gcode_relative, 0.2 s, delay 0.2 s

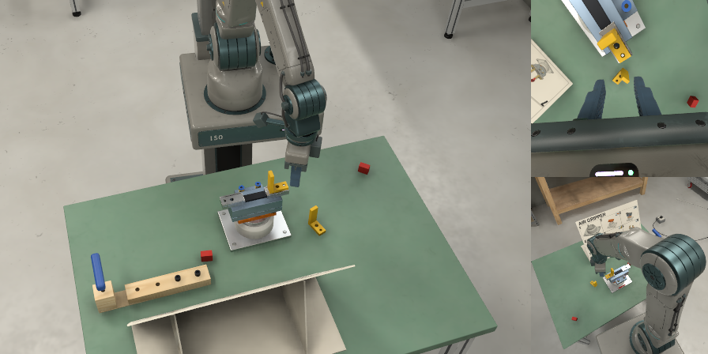R 436 79 183, 0 -1 -100, -93 35 0, 36. Base. Camera 1357 -196 1292, -63 14 -76, 19 98 3

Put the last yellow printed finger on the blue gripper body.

G91 G1 X3.6 Y13.3 Z-28.6 A-0.1 B-0.3 C14.7 S36.3
